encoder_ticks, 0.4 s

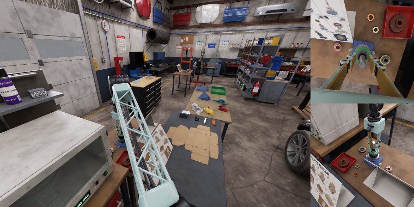R joints 43 65 64 0 50 -42, 767 -677 179, 0 0 -100, 0 100 0, 50. Torso joints 287. Camera 17 125 989, 36 -83 -43, -92 -40 0
2532,2792,2782,2046,2616,1566,50,287

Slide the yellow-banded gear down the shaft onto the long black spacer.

2532,2741,2782,2049,2670,1559,90,287
